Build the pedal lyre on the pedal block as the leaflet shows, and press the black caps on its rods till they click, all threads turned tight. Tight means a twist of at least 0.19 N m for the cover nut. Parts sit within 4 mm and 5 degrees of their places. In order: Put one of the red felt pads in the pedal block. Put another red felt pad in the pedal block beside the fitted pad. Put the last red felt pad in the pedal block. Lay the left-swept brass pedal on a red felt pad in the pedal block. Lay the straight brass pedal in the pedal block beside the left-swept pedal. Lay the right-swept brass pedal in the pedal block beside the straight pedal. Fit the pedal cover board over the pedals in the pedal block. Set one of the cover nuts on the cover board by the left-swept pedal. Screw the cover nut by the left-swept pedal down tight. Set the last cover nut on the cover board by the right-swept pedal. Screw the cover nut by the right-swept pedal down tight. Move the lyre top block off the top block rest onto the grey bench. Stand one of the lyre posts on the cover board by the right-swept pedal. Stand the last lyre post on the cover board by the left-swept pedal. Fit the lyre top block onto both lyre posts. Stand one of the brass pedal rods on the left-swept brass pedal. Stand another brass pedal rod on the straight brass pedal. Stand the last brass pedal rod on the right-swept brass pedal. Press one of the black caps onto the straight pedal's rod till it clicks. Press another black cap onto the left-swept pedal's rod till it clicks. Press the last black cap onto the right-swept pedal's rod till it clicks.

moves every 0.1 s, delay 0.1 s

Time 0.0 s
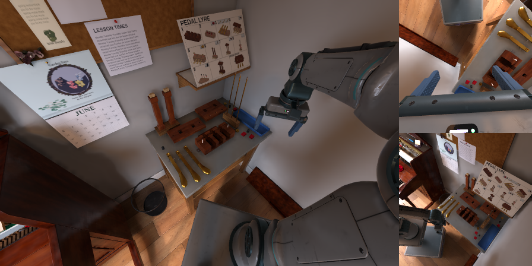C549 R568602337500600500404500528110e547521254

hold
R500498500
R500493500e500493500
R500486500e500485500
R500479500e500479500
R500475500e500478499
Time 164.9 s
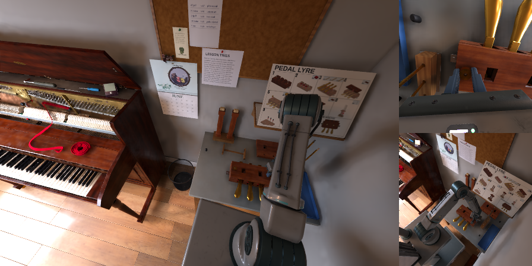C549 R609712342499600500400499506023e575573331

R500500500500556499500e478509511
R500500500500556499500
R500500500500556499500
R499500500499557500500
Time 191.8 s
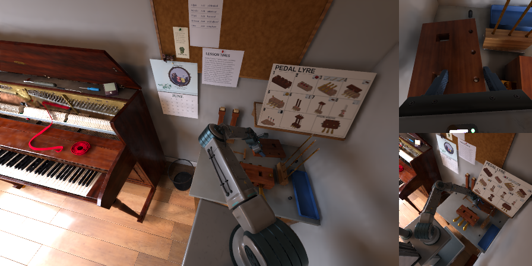C549 R609711386566575497499497400072e514618341

hold
R500498500
hold
R500497500
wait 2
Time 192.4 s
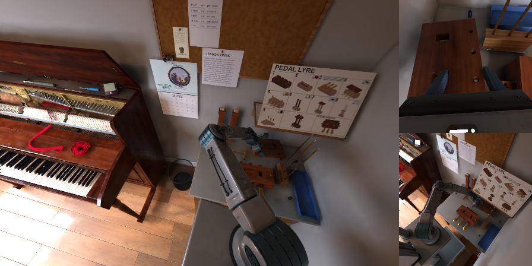C549 R609711386566575497499497400072e514618341

hold
R484495494500492500500
R467491489499485502500
R455488486499481503500e472458486
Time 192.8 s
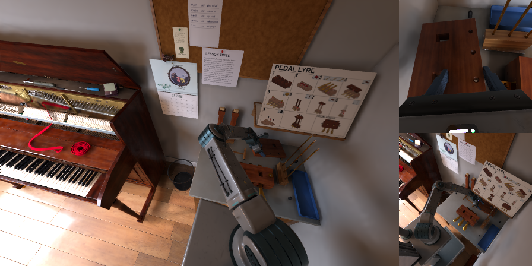C549 R608711385566575499502497400072e513616340

R457489486499482502500e477459485
R458491487499482501500e482462485
R461491488500483501500e485467485
R474494492500489500500e490480490
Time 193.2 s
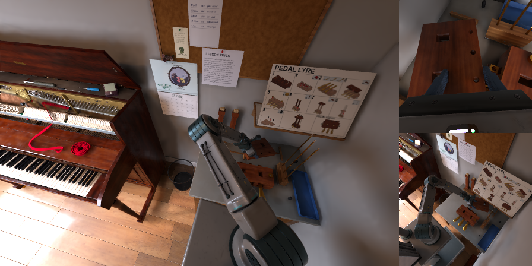C549 R590707380561578515529496404072e504598335

R491497496e495494496
R500499500e497503499
R501499500501500500500e498502499
Re498501499
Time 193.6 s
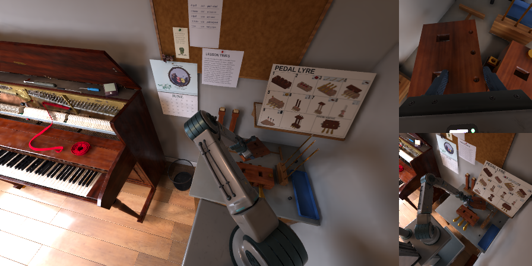C549 R583706378559578521539495408072e502593332

R500498500
hold
hold
hold
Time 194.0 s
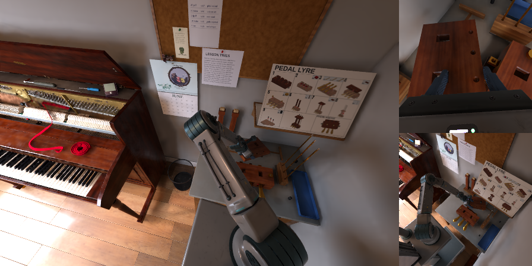C549 R583705378559578521539496408072e502593332

R484495495502492499500
R467492490502485499500
R456490487502481499500
R457491487502481498500
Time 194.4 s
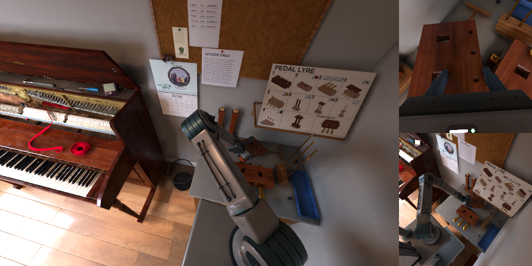C549 R577704376556578528549497413072e499589329

R458493487502481498500
R458494487503482497500
R458496487504482497500e473497476
R458498486504482497500e473501475
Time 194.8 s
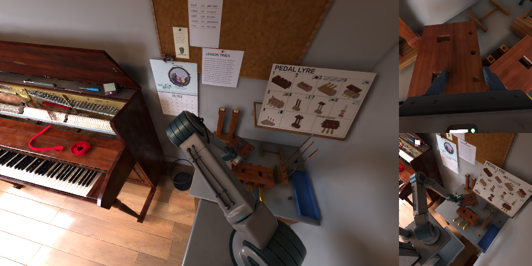C549 R559701371548576544570497429072e488584320

R460501483504482497500e471507474
R462504482505483497500e469515473
R476503488504489498500e480513482
R491501496502496499500e491506492
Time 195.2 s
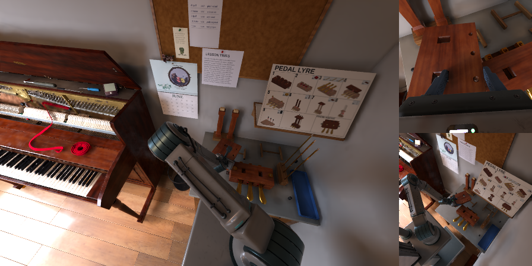C549 R543702364537571559586497450072e477586310

Re499501499
Re499501499
hold
hold
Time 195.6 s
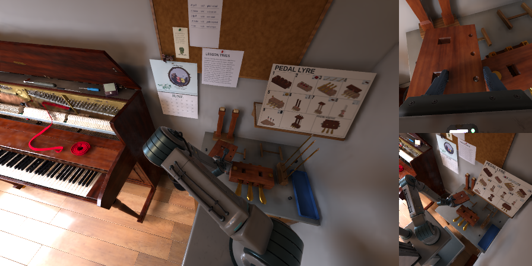C549 R540703363536571561588497453072e475588308

R488507490503494500500
R475515480504488500500
R470523473504485500500
R475526473504487500500
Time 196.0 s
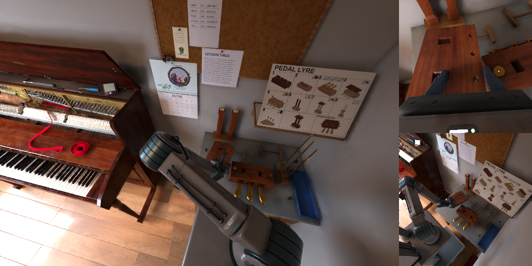C549 R535706359530569566592498460072e471592305

R482529476503489501500
R487527479503491501500
R492522485502494501500
R496515491
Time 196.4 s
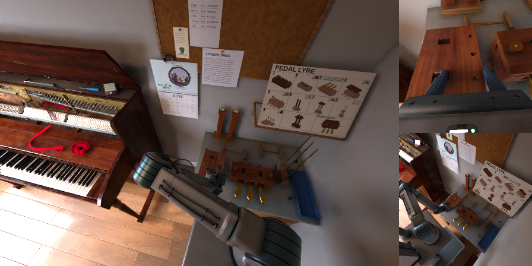C549 R527717349518567572597500476072e464609298

R498507497
hold
hold
hold
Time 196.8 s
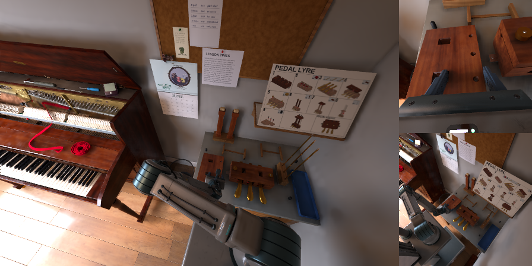C549 R526722347517567573598500478072e462614297

Re503496506
Re508492514
Re512491519
R500499500502499501500e511494518
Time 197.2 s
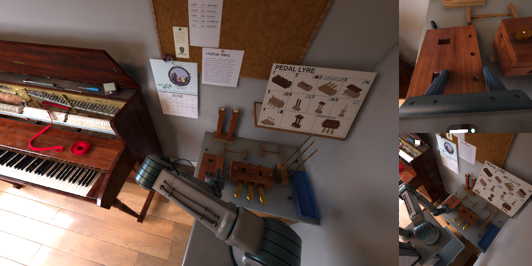C549 R526722347517567573598500478072e465611301

R500501500504499501500e507502512
R501503499505500500500e503508506
R501503500506500500500
R500503500506499500500e501512503
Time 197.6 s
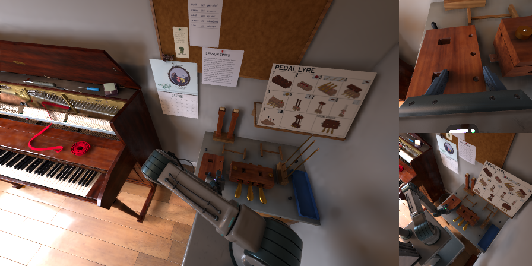C549 R526723347516563576598501478072e467612305

R500504500505499500500e503511506
R500504500504500500500e504506508
R500504499e503504505
R500504500
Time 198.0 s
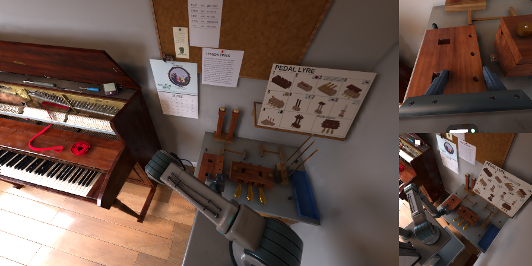C549 R526725347516559579598502479072e469616307

R500504500
R500505500
R500504499
R500503499
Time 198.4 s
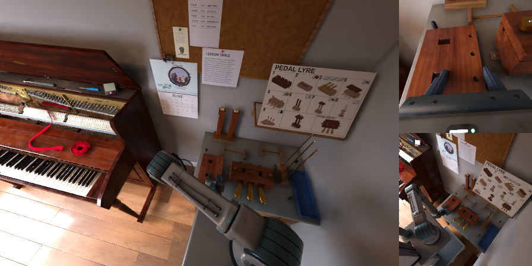C549 R526727347516559579598502479072e469618308

R500499499
hold
hold
R500499500
hold
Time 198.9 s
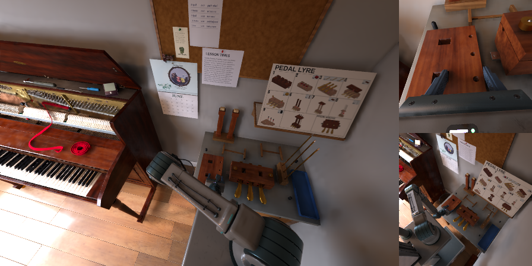C549 R526727347516559579598502479072e469619307

hold
R500500500499500500512
hold
hold
hold
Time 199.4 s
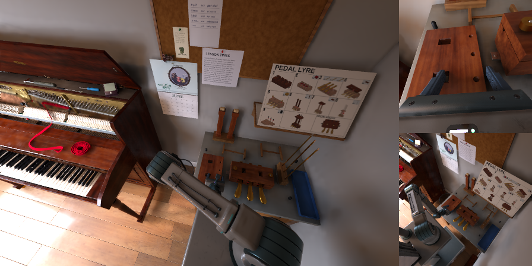C549 R526727347516559579598501479084e469618307

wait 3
R500491500
R501480501
R503470508499500500500
R507465517497501500497
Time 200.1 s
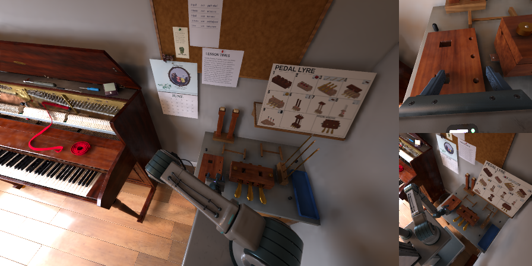C549 R526723347516559579598501479084e469615307

R511463529496501500497e521447517
R514463536495501500497
R517465541494501500500
R517466543493501501500
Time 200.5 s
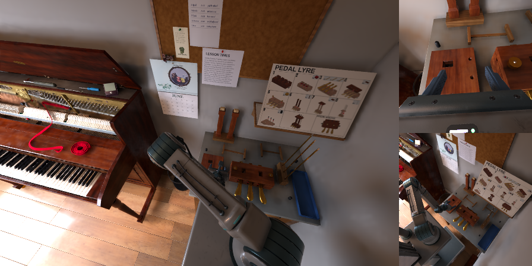C549 R530708357517563575598500478079e476595313

R517467543494501501500
R517467543494501501495
R517466543494501500500e540458506
R518465543495500500500
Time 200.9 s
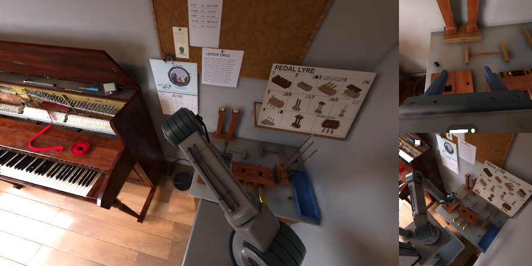C549 R537695375517570569597499477074e491575317

R518465542495500501500
R518465541495500502495
R517463540495500502500
R517463540496500501500
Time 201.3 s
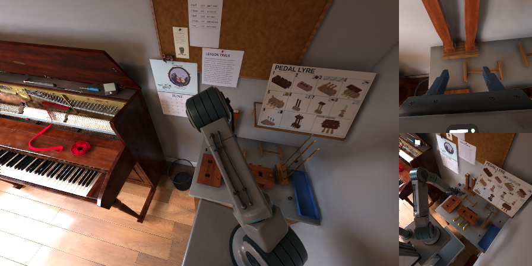C549 R544680393517575563597498477069e508560319

R517462539496500501500
R517462539495499502496
R518460538495499502500
R518460538495499502500
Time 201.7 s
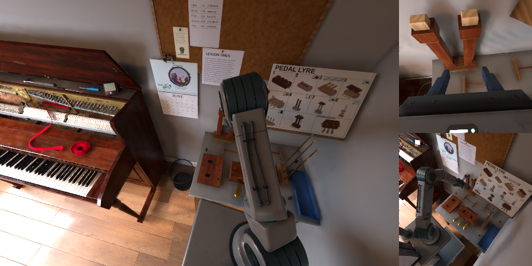C549 R551665409515580558597498477065e529551319

R515461537495499502500e547500503
R515466535496499502500
R512480527497499502500
R508493519497499502500
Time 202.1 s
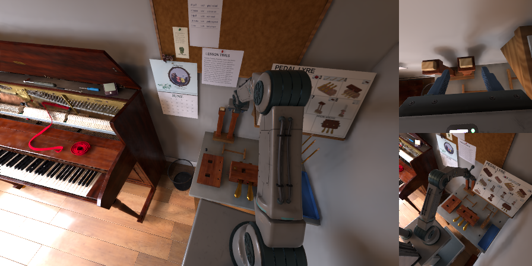C549 R558649425513584553598499478065e548550320

R504500510
hold
hold
hold
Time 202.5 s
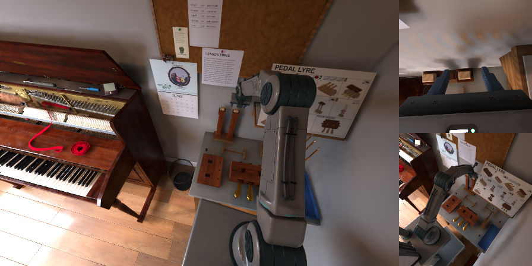C549 R560647430511586551598500479065e553554323

hold
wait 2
R499501500
hold
hold
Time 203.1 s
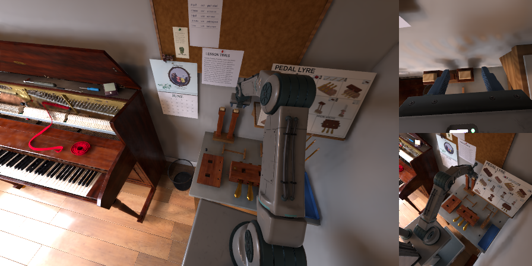C549 R560647430511585551598500479065e553553323

hold
R499508499
R498518498501500500500
R498525498
R499527498501501500500
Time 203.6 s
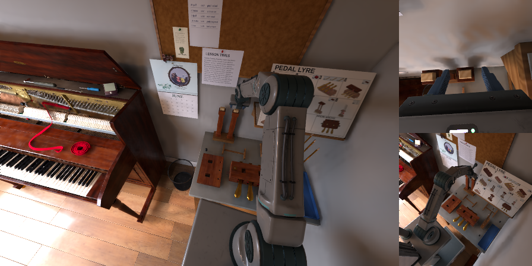C549 R559651429511585551598500479065e552555324

R500526499
R499525499
R500520499
R501514500
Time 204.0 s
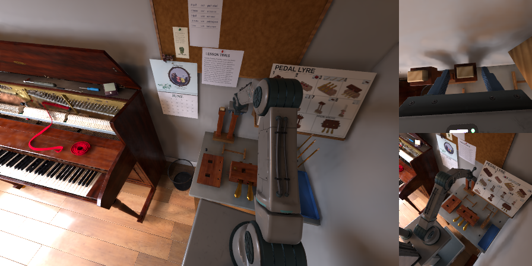C549 R559663429511585552598500478065e550560328

R501507500
R500502500
hold
hold
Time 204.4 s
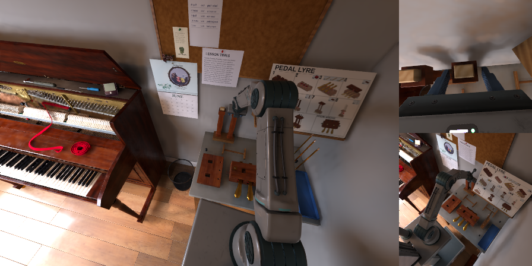C549 R559665429511585552598500478065e550561329

R500500500500500500460
R500500500500500500460
R500500500500500500460
R500500500500500500490
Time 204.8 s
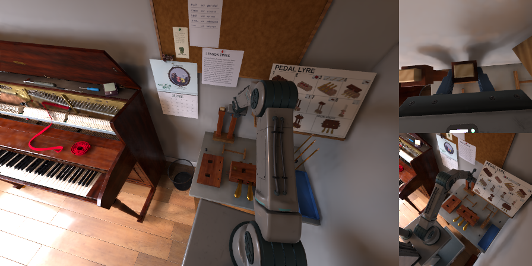C549 R559665429511585552598500478043e550561329

R500500500500500500490
R500500500500500500490
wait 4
R500493500
R500487500
R500480499
R500478496500502500500
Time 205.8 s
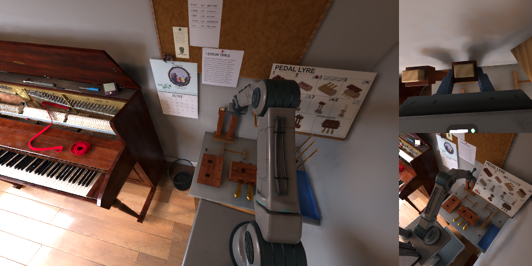C549 R559662429511585552598500478043e551560328

R499477486499506502500
R497477474498512503500
R496479461497518505500e476473476
R496481452495523505500
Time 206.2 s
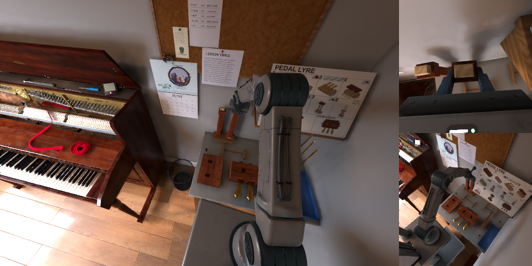C549 R558652419515587547593504464043e546550320

R498484446495526505500
R501487443495528504500
R505489442496529504500
R508491443496529503500
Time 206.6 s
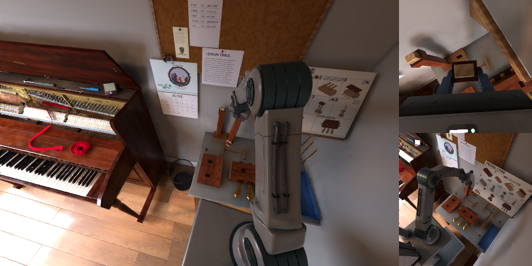C549 R558647397524591534573506431043e536540307

R515492444497528501500
R520493445497528499500
R526494447497528498500
R531496450497527498500e493493485
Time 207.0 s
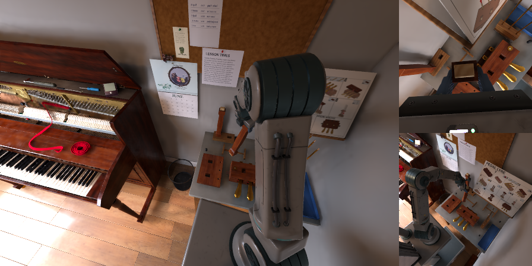C549 R566644375535592519541503409043e532534297

R536497453498527496500e495496490
R539497455498526495500e496498494
R541497458498525493500e497500499
R541498461499524493500
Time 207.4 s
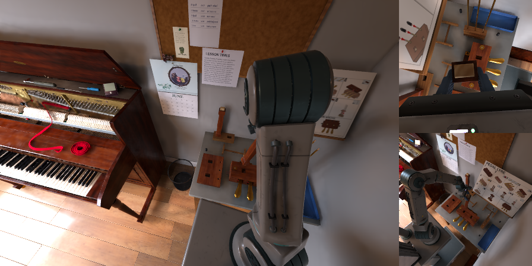C549 R579643358543590504509500400043e531532294

R536501468499521492500
R530503474499517493500
R520505484500511495500
R512506491500506497500
